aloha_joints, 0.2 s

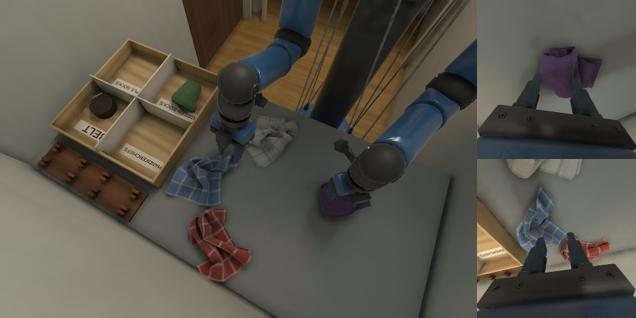R joints 9 -2 124 -1 -108 5, 442 -274 156, 24 -5 -97, 23 97 1, 39. L joints -28 6 102 -1 -108 58, 421 38 82, 0 2 -100, -51 86 1, 52. Torso joints 696. Base. Camera 660 -139 731, -33 -17 -93, -36 93 -4
[-0.488, 0.097, 1.787, -0.015, -1.893, 1.021, 0.55, 0.150, -0.037, 2.167, -0.016, -1.885, 0.080, 0.41, 0.696, 0.000, 0.000, 0.000]

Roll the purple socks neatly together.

[-0.526, 0.171, 1.637, -0.070, -1.924, 1.026, 0.55, 0.151, -0.036, 2.166, -0.015, -1.885, 0.080, 0.41, 0.696, 0.000, 0.000, 0.000]
